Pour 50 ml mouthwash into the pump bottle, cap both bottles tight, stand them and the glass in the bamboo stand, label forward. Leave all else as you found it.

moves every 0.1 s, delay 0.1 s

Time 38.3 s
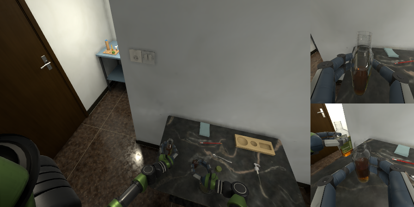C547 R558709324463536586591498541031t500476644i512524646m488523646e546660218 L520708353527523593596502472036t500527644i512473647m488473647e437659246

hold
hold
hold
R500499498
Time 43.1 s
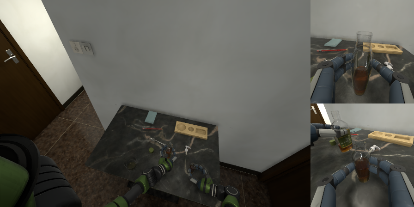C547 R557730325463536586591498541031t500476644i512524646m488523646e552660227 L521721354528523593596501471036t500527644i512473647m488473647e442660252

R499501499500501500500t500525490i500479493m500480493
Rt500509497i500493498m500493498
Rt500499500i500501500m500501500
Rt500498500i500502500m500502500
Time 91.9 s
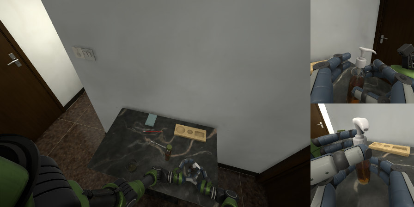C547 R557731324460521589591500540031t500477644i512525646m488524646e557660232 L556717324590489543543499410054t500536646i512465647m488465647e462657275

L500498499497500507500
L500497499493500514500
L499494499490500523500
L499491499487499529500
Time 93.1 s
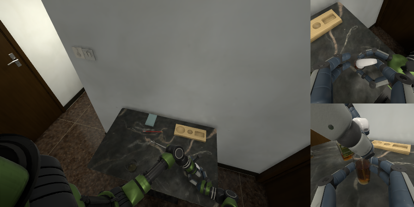C547 R557733324461523589591500541031t500477644i512525646m488524646e558660233 L558716324550582526545501410054t500536646i512465647m488465647e458659268

R500508498497500499500 L502504501475470537500
R500508498497500499500 L501506500480459525500
R499508497497500499500 L500508499488451513500
R499509497497500498500 L499511498495446504500
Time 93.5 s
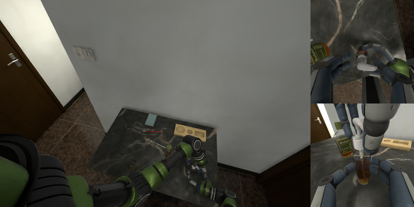C547 R557737323461527588591501540031t500477644i512525646m488524646e558659234 L557719325499600504575504434054t500536646i512465647m488465647e476652281

R499509497497500498500 L498511498499444500500
R499507498 L498510498500443499500
L499507499501443499500
L501504499501451499500
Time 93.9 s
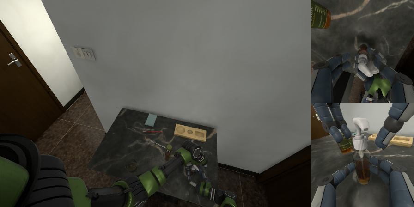C547 R558740323461530587591501540031t500477644i512525646m488524646e559659236 L557723325495600500600505495054t500536646i512465647m488465647e473654277

L501502499501462499500
R499500499 L501500499501476499500
hold
hold
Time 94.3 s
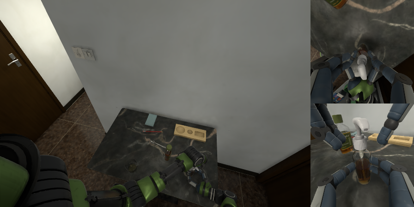C547 R557740323461530587591501540031t500477644i512525646m488524646e559659236 L557724325496600498593504537054t500536646i512465647m488465647e471655273

hold
hold
hold
hold
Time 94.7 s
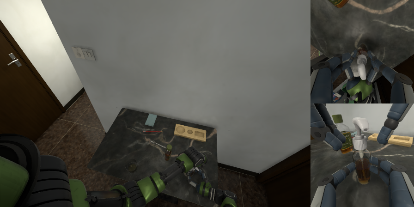C547 R557740323461530587591501540031t500477644i512525646m488524646e560659236 L558724325496600499592504539054t500536646i512465647m488465647e471655273

L498500499
hold
hold
hold
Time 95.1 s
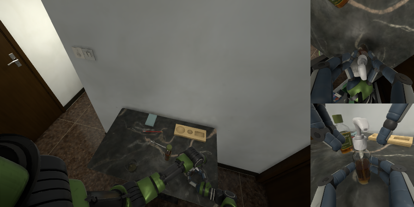C547 R557740323461530587591501540031t500477644i512525646m488524646e559659236 L557724324496600499592504539054t500536646i512465647m488465647e471655273

L499500500t500495500i500505500m500505500
L499501500
L499502500t500495500i500505500m500505500
L499503500t500495500i500506500m500506500
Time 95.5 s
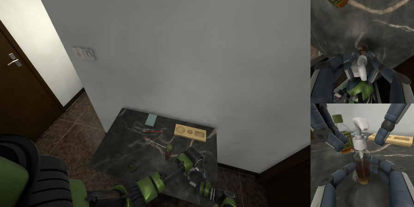C547 R557740323461530587591501540031t500477644i512525646m488524646e559659236 L557724325496600499592504539046t500532646i512469647m488469647e471655273

Lt500495500i500506500m500506500
Lt500495500i500506500m500506500
Lt500495500i500506500m500506500
Lt500495500i500506500m500506500
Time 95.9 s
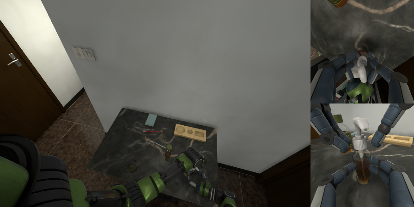C547 R557740323461530587591501540031t500477644i512525646m488524646e559659236 L557725325496600499592504539034t500526646i512475647m488475647e471655273

Lt500495500i500506500m500506500
Lt500495500i500506500m500506500
Lt500495500i500506500m500506500
Lt500495500i500506500m500506500
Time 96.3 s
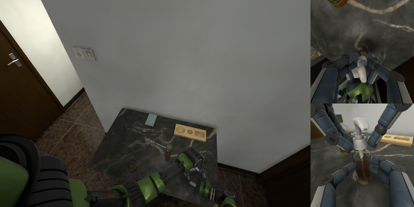C547 R557740323461530587591501540031t500477644i512525646m488524646e559659236 L557725325496600499592504539023t500521646i512481647m488481647e471655273

Lt500499500i500506500m500506500
Lt500499499i500501499m500502499
Lt500486495i500510496m500510496
L499500500500502500500t500473487i500519491m500519491
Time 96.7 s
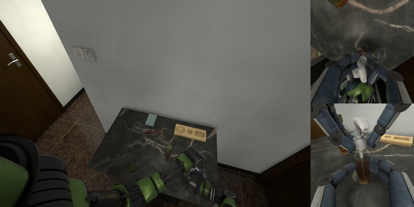C547 R557740323461530587591500540031t500477644i512525646m488524646e559659236 L557725325496600499592504539017t500520646i512486647m488486647e471655273

L499499499500515500500t500466480i500525487m500526487
L499499499500530500500t500468481i500525487
L499499499500543500500t500469482i500526487m500526486
L499499499500550499500t500470483m500527486
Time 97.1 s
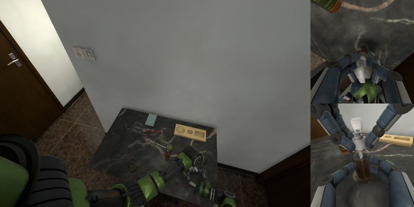C547 R557740323461530587591500541031t500476644i512524646m488524646e559659236 L557725325496600499597505524012t500515644i512487646m488486647e471655274

L499499499499553499500
R500500500 L499499499499554499500
L499499499499554500500
L499499499500554500500
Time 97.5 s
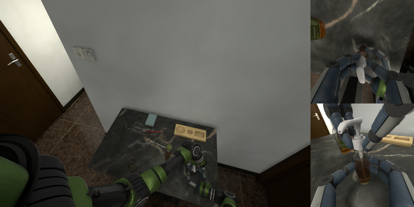C547 R557740323461530587591500540031t500476644i512524646m488524646e559659236 L557725325496600502593504464012t500516644i512487646m488486646e475653279

L499499499500554500500
L498499499499554500500
L498499499499554500500
L498499499499554500500
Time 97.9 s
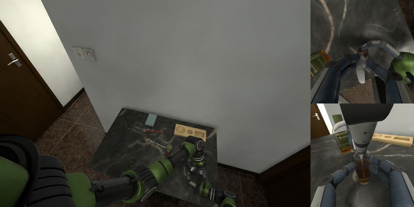C547 R557740323461530587591500540031t500476644i512524646m488524646e559659236 L557725324498600504545505411012t500516644i512487646m488486646e483648286

L499499499499554500500
L499499499500554501500
L498499499500554501500
L498499499500554501500
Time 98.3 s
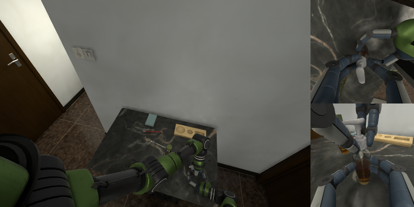C547 R557740323461530587591500540031t500476644i512524646m488524646e559659236 L557726324501600505482505402012t500515644i512487646m488486646e492640291

L498499499500554500500
L498499499500554500500
L498499499500554501500
L499499500500554501500
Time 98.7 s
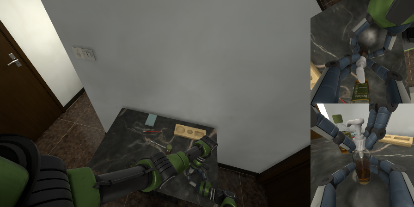C547 R557740323461530587591500540031t500476644i512524646m488524646e559659236 L557726324504600504432505427012t500515644i512487646m488486646e500634292

L499499500500554501500
L499499500500554500500
L498499500501554500500
L498499499501554500500
